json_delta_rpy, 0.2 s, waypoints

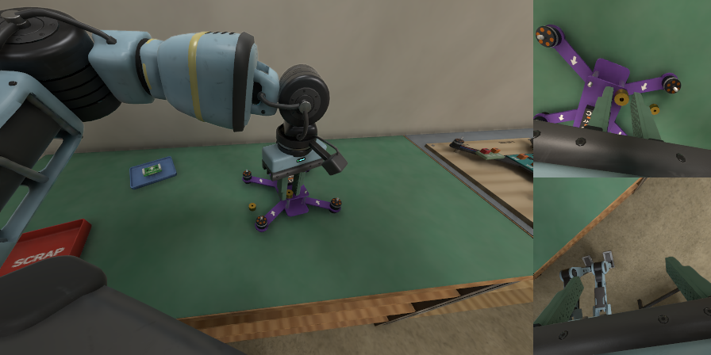R 365 -339 206, 0 0 -100, 0 -100 0, 110. L 491 66 77, -1 -1 -100, -69 73 0, 25. Base. Head 19 44. Camera 218 27 378, 69 24 -69, 33 -95 0

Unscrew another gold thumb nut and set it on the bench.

{"right": {"position": {"x": 0.1, "y": 0.1, "z": -0.1}}, "left": {"position": {"x": -0.1, "y": 0.0, "z": -0.1}, "rotation": {"roll": -0.1, "pitch": -0.7, "yaw": -29.1}}, "base": {"forward": -0.1, "left": 0.0, "turn_left": 0.0}}
